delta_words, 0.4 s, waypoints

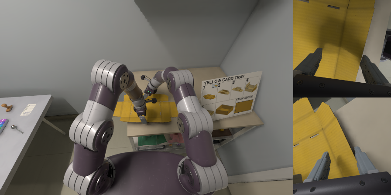R -17 682 565, -46 88 9, 27 5 96, 58. L -12 688 390, 20 98 1, -1 1 -100, 91. Base. Camera 734, 0 78 62, 100 0 0

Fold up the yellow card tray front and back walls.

R left 1 up 15 near 17 tipnear 2 close 2 L right 2 up 14 away 20 tipaway 3 close 3 B500500500
